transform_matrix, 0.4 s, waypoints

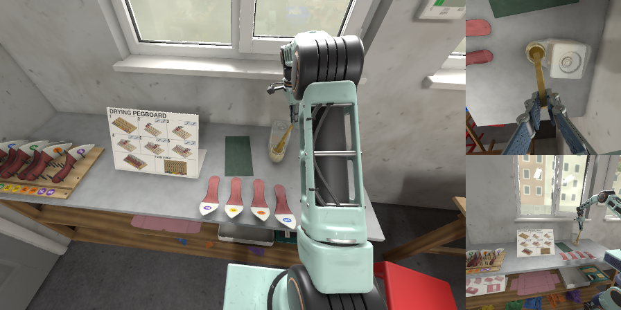R 670 -55 247, 6 -26 -96, 98 20 0, 13. Base. Head 6 49. Camera -2 143 762, 66 7 -75, 10 -99 0
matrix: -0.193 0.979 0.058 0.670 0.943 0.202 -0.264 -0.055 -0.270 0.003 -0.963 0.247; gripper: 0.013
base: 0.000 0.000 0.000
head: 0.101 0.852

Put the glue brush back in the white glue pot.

matrix: -0.193 0.979 0.058 0.669 0.941 0.202 -0.273 -0.053 -0.279 0.002 -0.960 0.250; gripper: 0.009
head: 0.098 0.850
